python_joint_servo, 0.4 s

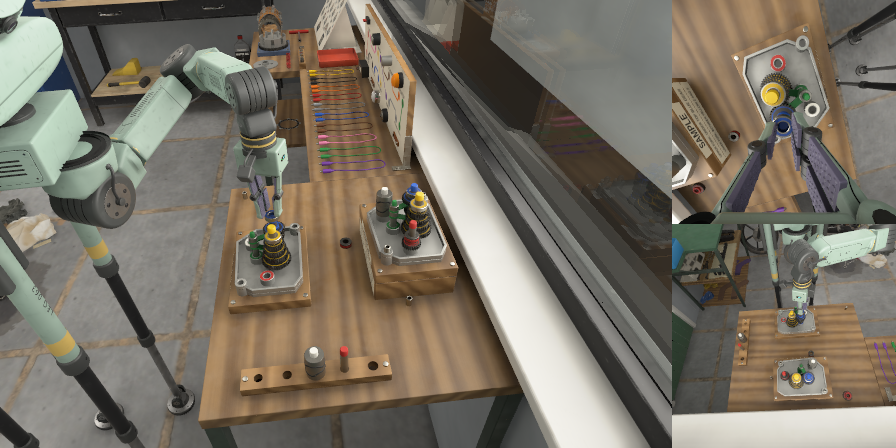R joints -65 106 64 128 61 99 44, 555 -22 161, 0 0 -100, -92 39 0, 19. Torso joints 618. Base. Camera 602 -745 708, 9 76 -65, 99 -15 -3
arm.servo_j([-1.130, 1.851, 1.117, 2.228, 1.067, 1.736, 0.766])
arm.gripper.move(0.019)
torso.move(0.618)
base.move(0.000, 0.000, 0.000)

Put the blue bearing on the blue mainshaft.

arm.servo_j([-1.130, 1.832, 1.153, 2.250, 1.101, 1.715, 0.762])
